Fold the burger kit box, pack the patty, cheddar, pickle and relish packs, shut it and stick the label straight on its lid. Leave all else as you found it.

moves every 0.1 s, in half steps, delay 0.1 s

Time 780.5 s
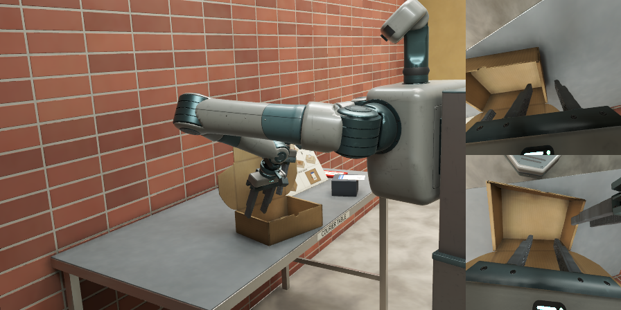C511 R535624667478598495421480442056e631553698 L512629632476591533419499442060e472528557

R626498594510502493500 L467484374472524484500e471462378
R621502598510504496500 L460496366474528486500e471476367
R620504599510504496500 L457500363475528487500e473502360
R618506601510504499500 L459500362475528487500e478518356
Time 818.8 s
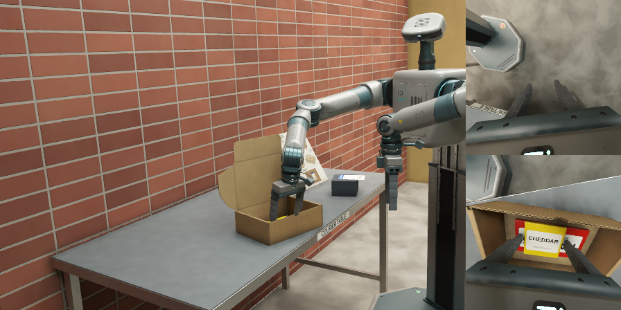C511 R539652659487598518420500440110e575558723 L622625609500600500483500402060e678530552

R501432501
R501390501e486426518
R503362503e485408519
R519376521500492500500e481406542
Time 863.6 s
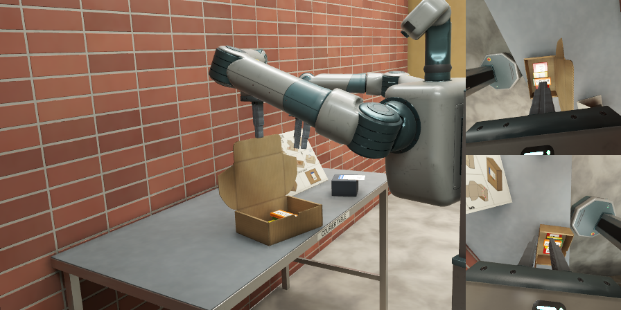C511 R561592709482596480560494420030e651533688 L519567658500600499439501579000e502505575

L463498623501504501500e592538614
L467504592e576532587
L477506555
L488504522
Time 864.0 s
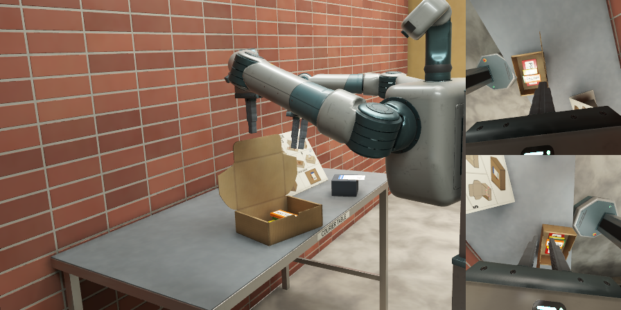C511 R560592710482596481560495420030e650533688 L514567675501600499440501580000e514510590

hold
hold
R501500499
hold
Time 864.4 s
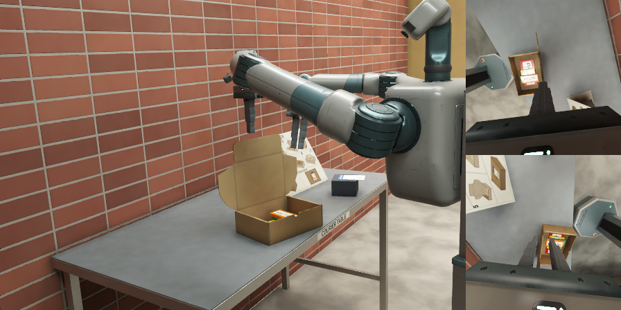C511 R560591709482596481560495420030e650533688 L514567675500600500440500580000e514510591

hold
hold
L499500496
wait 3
L502514496
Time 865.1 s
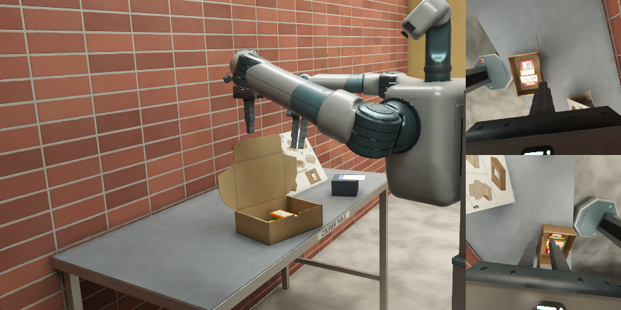C511 R560591709482596481560495420030e650533688 L513567675500600500440500580000e514510591

L502526496
L505536493
L508536488
L518528475
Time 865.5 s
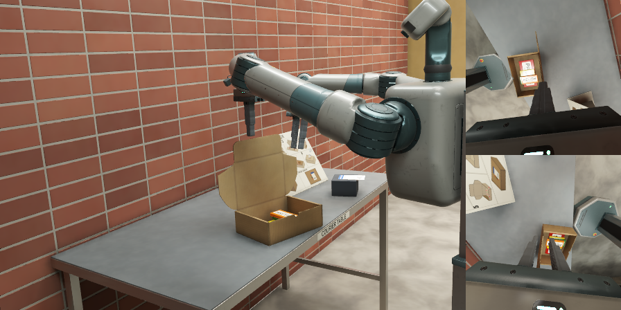C511 R560591709482596481560495420030e650533688 L514571675500600500440500580000e512512590

L526518463
L533512454
L535514449e468486462
L537518448
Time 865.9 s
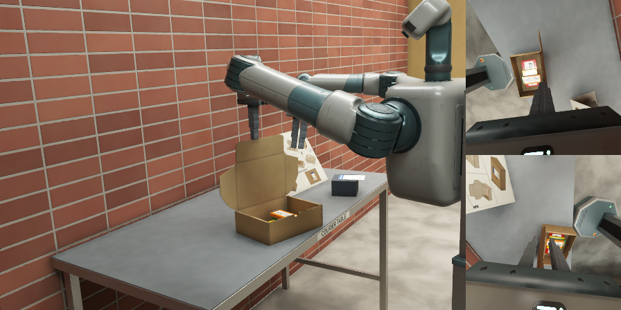C511 R560591709482596481560495420030e650533688 L517573670499600501440499580000e509511586

L537520448499502499500
L534530451
L531542456
L524564464
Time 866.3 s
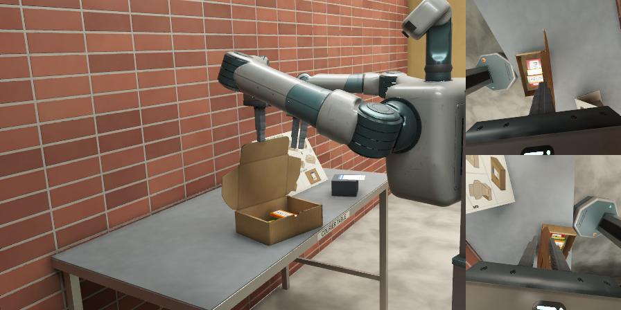C511 R560591709482596481560495420030e650533688 L523574663499600501440499580000e504508580

L518586473
L511606482e480544499
L503606492
L499598501
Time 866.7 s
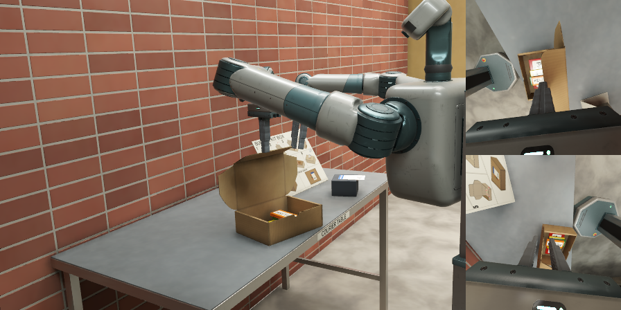C511 R560592709482596481560495420030e650533688 L525585659500600500441500580000e500512578

L490588509
L491566511
L490536507
L482490489
